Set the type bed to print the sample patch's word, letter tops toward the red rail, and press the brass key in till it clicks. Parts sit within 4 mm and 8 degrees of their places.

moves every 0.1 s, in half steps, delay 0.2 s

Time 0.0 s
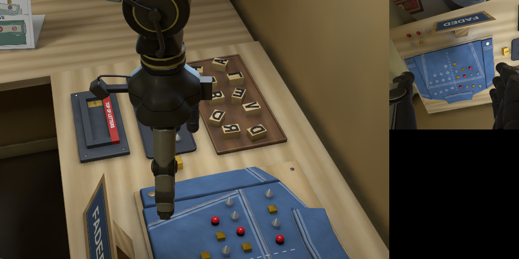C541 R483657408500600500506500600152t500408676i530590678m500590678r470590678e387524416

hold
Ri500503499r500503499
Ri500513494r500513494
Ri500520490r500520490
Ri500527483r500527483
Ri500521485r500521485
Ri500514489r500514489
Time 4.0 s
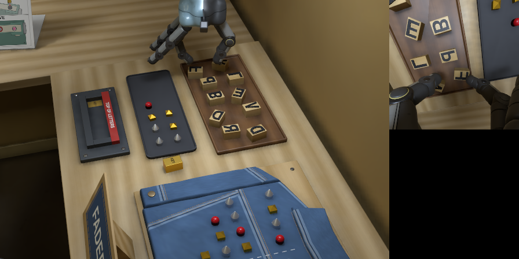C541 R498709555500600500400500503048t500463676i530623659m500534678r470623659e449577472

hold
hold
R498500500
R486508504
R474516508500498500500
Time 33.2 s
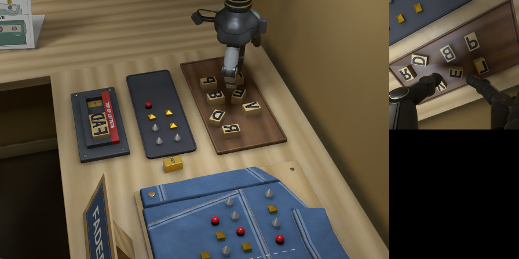C541 R519706531499600500533500594048t500463676i530625657m500535678r470624657e443571477

R500512500
hold
hold
hold
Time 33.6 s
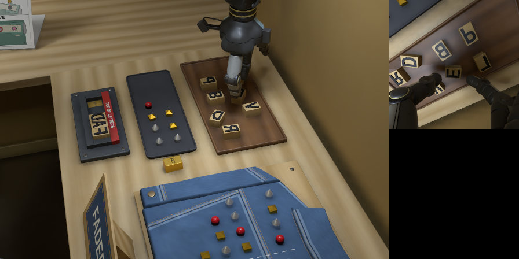C541 R520710531500600500534500594048t500463676i530625657m500535678r470624657e444572478

hold
R496514498
R494528498500498500500
R496534498
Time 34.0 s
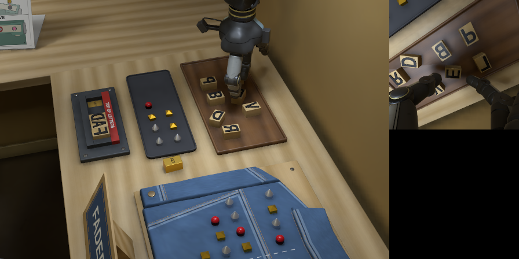C541 R519711531501600500534500594048t500463676i530625657m500535678r470624657e444572478

R498528498
R498516498
hold
R500500500
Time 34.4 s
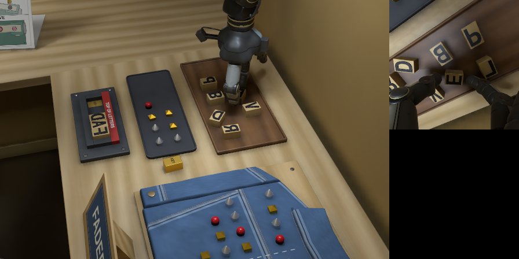C541 R519717531500600500533500594048t500463676i530625657m500535678r470624657e445575479

hold
Rt500502500m500498500
Rt500505500m500495500
R500500500500498500500
Rt500505500m500495500
R500500500500500500500t500505500m500495500
